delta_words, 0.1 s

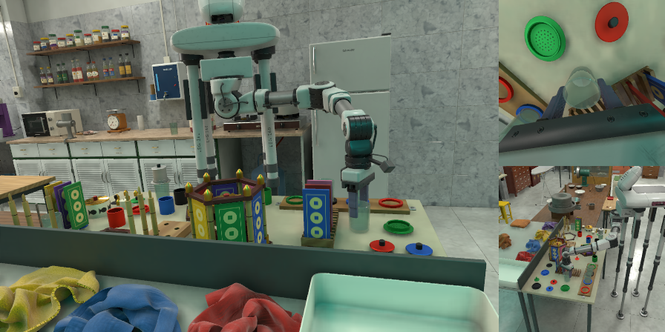R 274 354 868, 1 100 -1, -64 0 -77, 57. Base. Camera 416, -2 24 97, 100 8 0

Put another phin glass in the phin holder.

R right 1 up 6 away 1 tipaway 0 close 3 B500500500
